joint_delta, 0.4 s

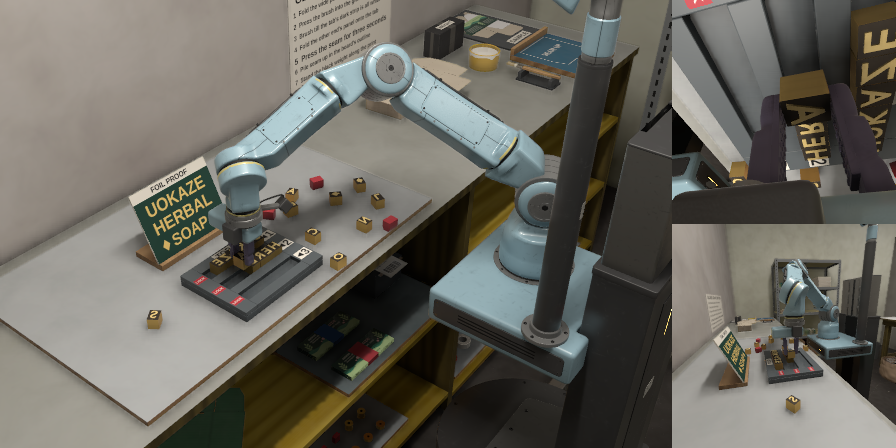R joints -26 51 44 80 -58 75 -35, 442 462 80, 0 0 -100, 100 -1 0, 26. Torso joints 439. Camera -496 1366 1064, 51 -64 -57, -78 -62 0

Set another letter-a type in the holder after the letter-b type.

R501511496512498476511474
